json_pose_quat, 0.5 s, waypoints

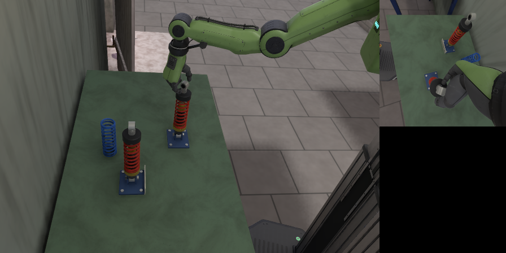R 585 -168 272, -29 -51 -81, 39 71 -58, 24, tips 15 20 124, 15 74 126, 6 44 73, -10 40 65. Base. Camera 436 772 916, 9 -75 -66, -97 -21 11
{"arm": {"position": [0.585, -0.168, 0.272], "rotation": [0.082, -0.236, -0.922, 0.296], "gripper": 0.024, "thumb": [0.015, 0.020, 0.124], "index": [0.015, 0.074, 0.126], "middle": [0.006, 0.044, 0.073], "ring": [-0.010, 0.040, 0.065]}, "base": [0.000, 0.000, 0.000]}

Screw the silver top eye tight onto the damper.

{"arm": {"position": [0.582, -0.169, 0.273], "rotation": [-0.099, 0.275, -0.914, 0.282], "gripper": 0.019, "thumb": [0.015, 0.024, 0.124], "index": [0.015, 0.069, 0.126], "middle": [0.006, 0.044, 0.074], "ring": [-0.010, 0.040, 0.066]}}
